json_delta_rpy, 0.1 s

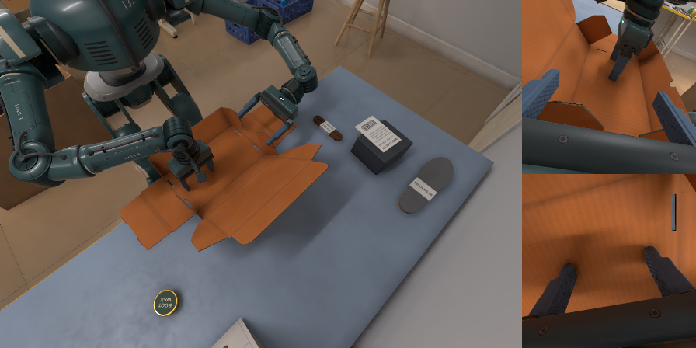R 478 -57 795, 1 0 -100, 4 -100 0, 80. L 508 144 887, -1 -96 -26, -99 -3 13, 110. Base. Camera 874 -157 1476, -36 31 -88, 67 74 -1

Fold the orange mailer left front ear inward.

{"left": {"position": {"x": -9.5, "y": -1.9, "z": -1.4}, "rotation": {"roll": 0.2, "pitch": -0.3, "yaw": 0.0}}}
